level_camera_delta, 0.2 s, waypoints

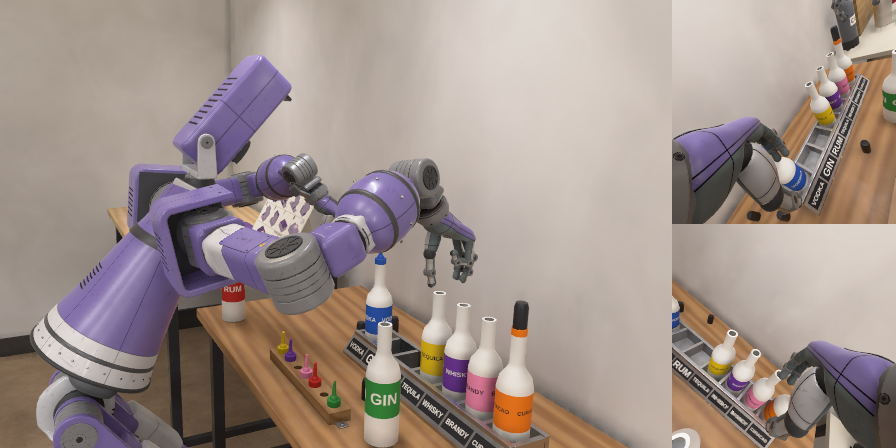R 213 347 1115, 0 100 0, 83 0 55, 55, tips 15 12 124, 24 82 125, 6 82 125, -10 40 66. L 15 401 1499, 0 100 0, -99 0 11, 52, tips 15 -13 125, 23 -80 125, 7 -80 126, -10 -40 66. Base. Camera 703, 0 22 98, 100 -2 0

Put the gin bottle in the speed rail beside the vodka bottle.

R469520506500495500501t500500500i500500500m500500500r500500500 L500500500500500500501t500500500i500500500m500499500r500500500 B500500500
